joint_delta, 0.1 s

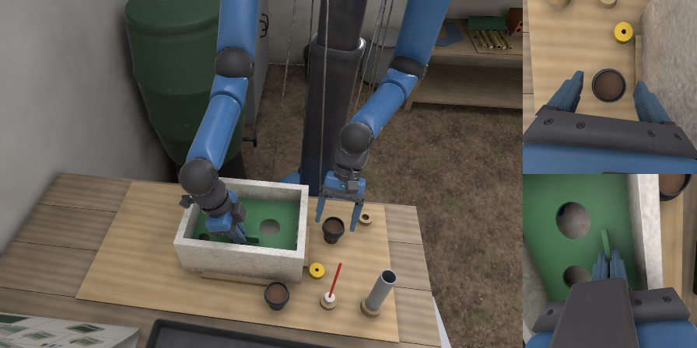R joints -11 31 56 18 -89 -93, 590 -45 114, -7 30 -95, 97 24 0, 7. L joints -14 -14 107 -9 -65 -161, 447 159 90, 49 3 -87, 6 -100 0, 78. Torso joints 823. Base. Camera 968 183 850, -60 -26 -76, -38 93 -2

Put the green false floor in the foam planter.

R500505465500528491493 L502504477500520501500 B500500500
